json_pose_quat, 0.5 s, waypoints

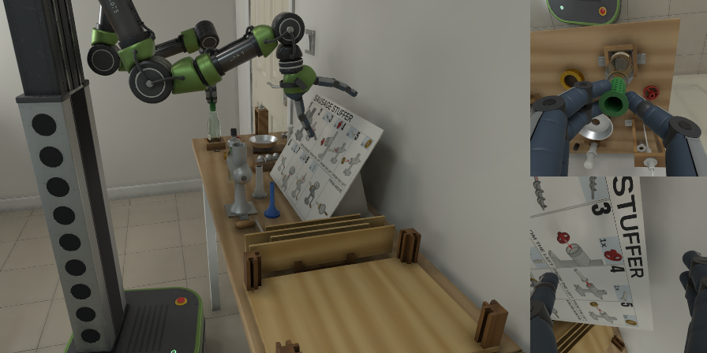R 640 -223 265, 72 0 -69, 69 0 72, 126, tips 0 -75 146, 12 74 147, -12 74 147. L 318 300 192, 1 -6 -100, 1 100 -6, 12, tips 0 13 145, 12 -16 146, -12 -17 146. Base. Camera 384 -1276 545, 8 92 -40, 100 -9 -1
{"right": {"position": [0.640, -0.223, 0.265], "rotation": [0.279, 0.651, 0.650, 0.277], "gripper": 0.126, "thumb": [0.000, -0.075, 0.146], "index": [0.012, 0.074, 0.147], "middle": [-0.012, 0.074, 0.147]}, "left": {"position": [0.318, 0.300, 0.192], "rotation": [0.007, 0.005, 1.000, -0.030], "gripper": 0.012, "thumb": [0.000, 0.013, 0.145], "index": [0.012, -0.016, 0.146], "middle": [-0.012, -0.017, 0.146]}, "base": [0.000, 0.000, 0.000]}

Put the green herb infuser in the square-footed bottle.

{"right": {"position": [0.639, -0.223, 0.265]}, "left": {"position": [0.318, 0.299, 0.157], "rotation": [0.008, 0.005, 0.999, -0.030], "gripper": 0.000, "thumb": [0.000, 0.006, 0.142], "index": [0.012, -0.009, 0.144], "middle": [-0.012, -0.009, 0.144]}}
